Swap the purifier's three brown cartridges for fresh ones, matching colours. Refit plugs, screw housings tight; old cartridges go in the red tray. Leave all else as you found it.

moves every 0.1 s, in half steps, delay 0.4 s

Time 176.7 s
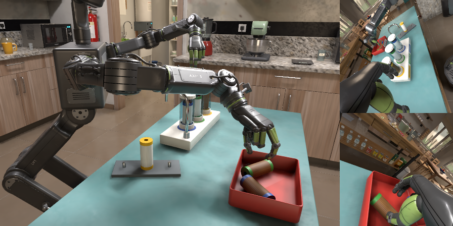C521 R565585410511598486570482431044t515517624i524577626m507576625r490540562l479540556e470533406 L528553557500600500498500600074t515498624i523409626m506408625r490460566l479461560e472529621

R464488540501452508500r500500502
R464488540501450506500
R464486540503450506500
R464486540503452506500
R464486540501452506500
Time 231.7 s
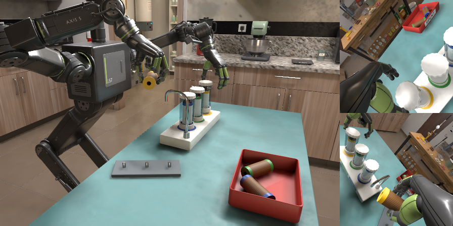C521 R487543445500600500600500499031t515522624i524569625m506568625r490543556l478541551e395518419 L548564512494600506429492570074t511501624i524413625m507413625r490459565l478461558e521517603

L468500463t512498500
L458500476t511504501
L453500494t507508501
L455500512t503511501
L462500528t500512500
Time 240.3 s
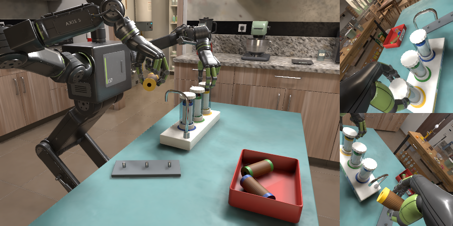C521 R487544442501600500600499497031t515522624i524569625m506568625r490543556l478541551e394518419 L539564513500600500466500594050t523485625i524420625m505420625r490457556l478458551e521521612

R501538407495528492500 L498488502t494508500i500495500m501495500r500502507l501502505
R499538408495528494500 L498478502t497500500l500500503
R501540407495528494500 L498466504t498498500r500500504l500500503
R501540409495528494500 L498460504t499498500r500500502l500500503
R501538407495528494500 L498464502r500500502l500500502
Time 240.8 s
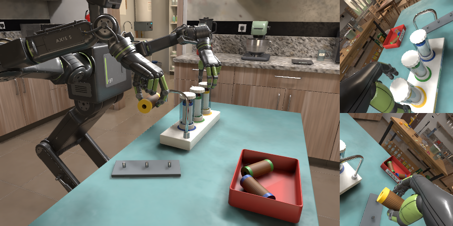C521 R488554419505600497597495474031t515522624i524569625m506568625r490543556l478541551e390527417 L539564513500600500467500594077t518500624i524406626m505408625r490459559l478459554e521521612

R501538405495528494500 L498476502
R501540407495528494500 L498486502l501501501
R503538409495528494500 Lr500500501l501501501
R503538407495528492500
R503536407495528492500
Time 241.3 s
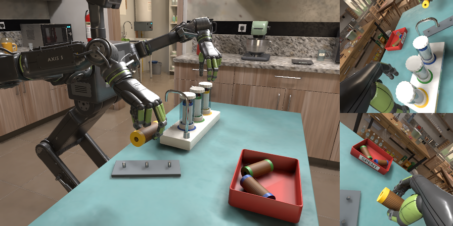C521 R489566392508599493586489450031t515522624i524569625m506568625r490543556l478541551e389533416 L539555513500600500467500594075t515498624i524408626m506409625r490460565l478460558e520519611

R502536411495526494500e538508494
R502532421495524494500
R502522442496518496500
R503510464496512496500
R503502486
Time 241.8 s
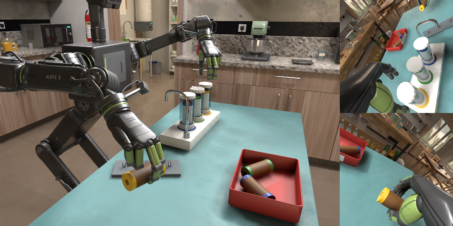C521 R490578365511599488569483430031t515522624i524569625m506568625r490543556l478541551e394534415 L539555513500600500467500594075t515498624i524408626m506409625r490460566l479461559e520518611

hold
hold
hold
hold
hold
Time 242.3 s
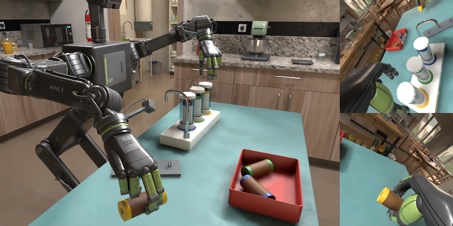C521 R491583353512598484560480422031t515522624i524569625m506568625r490543556l478541551e402535414 L539555513500600500467500594075t515498625i524408626m506409625r490460566l479461559e520518611

L500498504
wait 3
B500499503
B499495513
B498490528
L498498500 B497484541
B496480552
B495477561
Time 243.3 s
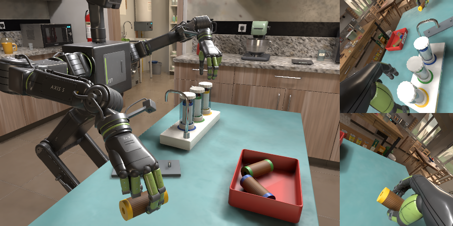C521 R492583353512598484560480423031t515522624i524569625m506568625r490543556l478541551e402535414 L539555514500600500466500594075t515498625i524408626m506409625r490460566l479461559e520518611

B495475568
B495473572
B495472572
B495473570
B496476565
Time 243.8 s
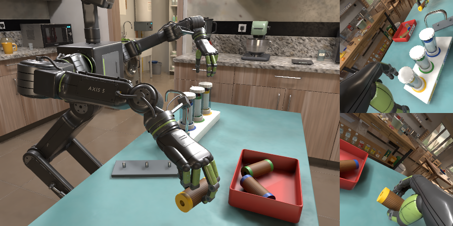C521 R522583362515598487574480435031t515522624i524569625m506568625r490543556l478541551e419535406 L538555529500600500449500586075t515498625i524408626m506409625r490460566l479461559e503518620

B497479558
B497483546
R498496504 B497487534
B498492520
hold
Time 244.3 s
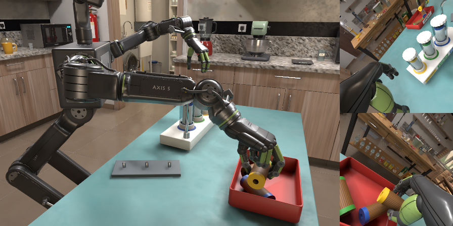C521 R559583383518598491588480457031t515522624i524569625m506568625r490543556l478541551e450535399 L531554548500600500428500570075t515498625i524408626m506409625r490460566l479461559e473518627

hold
hold
hold
hold
R500508504
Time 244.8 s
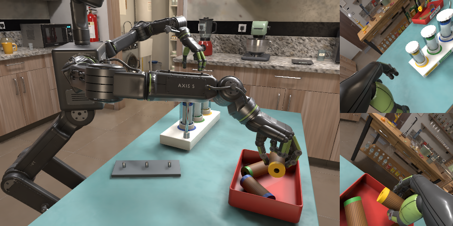C521 R571583392519598493591480465031t515522624i524569625m506568625r490543556l478541551e463535398 L528555554500600500422500563075t515498625i524408626m506409625r490460566l479461559e460518628

R501520508
R501532510
R501540508
R499546506
R498544502
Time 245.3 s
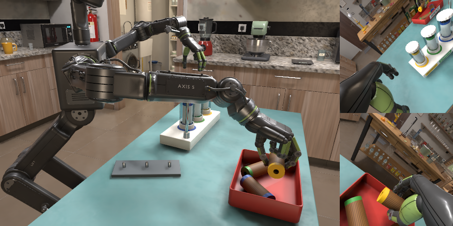C521 R571585393519598493591480465031t515522624i524569625m506568625r490543556l478541551e463535399 L528555554500600500422500563075t515498625i524408626m506409625r490460566l479461559e461518628

R498536502
R496524500
R496510502
hold
hold
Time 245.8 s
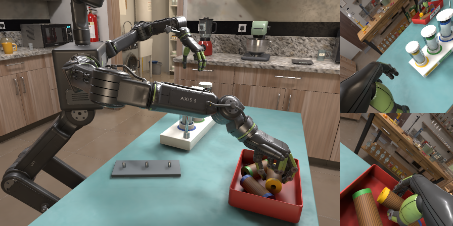C521 R572597394519598493591480465031t515522624i524569625m506568625r490543556l478541551e465539399 L528555554500600500422500563075t515498625i524408626m506409625r490460566l479461559e461518628

hold
R498498500
R498502500
R498504502
R498496502
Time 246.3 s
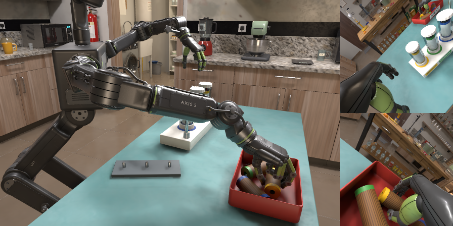C521 R571600394519598493591480465031t515522624i524569625m506568625r490543556l478541551e465540400 L528555555500600500422500563075t515498625i524408626m506409625r490460566l479461559e461518628

hold
hold
hold
hold
hold
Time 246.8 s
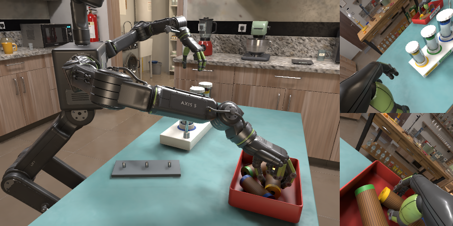C521 R572600394519598493591480465031t515523624i524569625m506568625r490543556l478541551e466540400 L528555555500600500422500563075t515498625i524408626m506409625r490460566l479461559e461518628

R496494502t500513497
Rt500505499i499497499m500497499
Rt500499500i500501500m500501500
R498492500t500498500i500503500m500503500
R498476500t500496500i500505500m500505500
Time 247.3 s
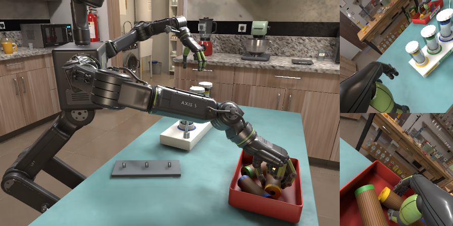C521 R572600394519598493591480465031t515523624i524569625m506568625r490543556l478541551e466540400 L528555554500600500422500563075t515498625i524408626m506409625r490460566l479461559e461518628

R498456502t500492500i500510500m500511500r500498504l500500502
R496430504t500492500i500508500m500508500l500499503
R493408507t500497500r500498507l501498506
R479398512l500499504
R466398517r500500502l500500503
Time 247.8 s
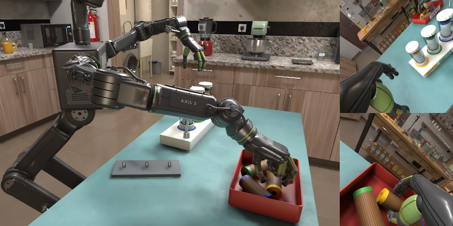C521 R572597394519598493591480465039t515519624i524573625m506573626r490543556l478541551e465539399 L528555554500600500422500563075t515498625i524408626m506409625r490460566l479461559e461518628

R454400523r500500502l500500502e471478487
R448404527r500500502e469484487
R448410527l500500502e471490489
R452420525r500500502
R464436520l501500501
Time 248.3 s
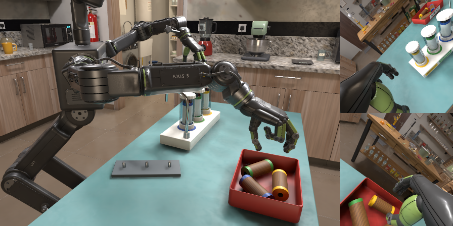C521 R566572397519598493591480465050t515514624i524580625m507580626r490541563l478540557e460535397 L528555555500600500422500563075t515498625i524408626m506409625r490460566l479461559e461518628

R475458512
R487478507
Rl500499500
hold
hold
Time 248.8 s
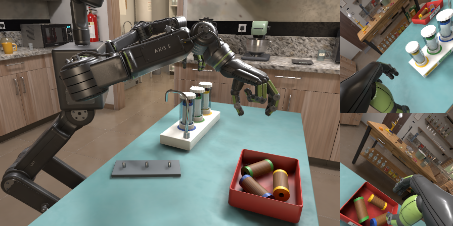C521 R554551402519598493591479465050t515514624i524580625m507580626r490541566l479540559e452532394 L528555555500600500422500563075t515498625i524408626m506409625r490460566l479461559e461518628

hold
hold
hold
hold
hold
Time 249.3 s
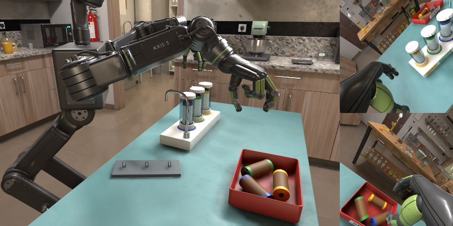C521 R554550403519598493591480465050t515514624i524580625m507580626r490540566l479539559e452532394 L528555554500600500422500563075t515498625i524408626m506409625r490460566l479461559e461518628

hold
hold
hold
hold
hold
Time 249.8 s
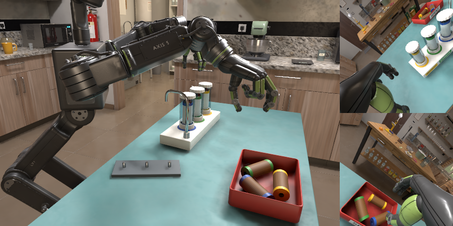C521 R554550403519598493591480465050t515514624i524580625m507580626r490540566l479539559e452532394 L528555554500600500422500563075t515498625i524408626m506409625r490460566l479461559e461518628

done
